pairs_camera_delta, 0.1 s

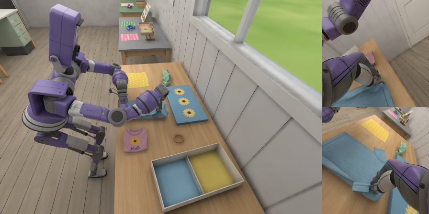R -23 13 1067, 0 83 55, -15 -55 82, 0, tips 14 40 125, 22 51 126, 2 48 125, -12 47 122. L -264 70 1059, 0 83 55, -20 -54 82, 0, tips 15 -40 125, 23 -51 126, 4 -51 126, -12 -47 122. Base. Camera 841, 4 -71 -70

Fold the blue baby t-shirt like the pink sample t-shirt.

R: position x=-3 y=-10 z=+10 rotation rx=-1.5 ry=-0.2 rz=+0.1 thumb thumb_x=+5 thumb_y=+34 thumb_z=-17 index index_x=-3 index_y=-22 index_z=-10 middle middle_x=+2 middle_y=-8 middle_z=-4 ring ring_x=+0 ring_y=+0 ring_z=+0 | L: position x=+0 y=-3 z=+3 rotation rx=-1.6 ry=+0.2 rz=-0.3 grip=+1 thumb thumb_x=+5 thumb_y=-32 thumb_z=-16 index index_x=-4 index_y=+19 index_z=-9 middle middle_x=+0 middle_y=+10 middle_z=-6 ring ring_x=+0 ring_y=+0 ring_z=+0
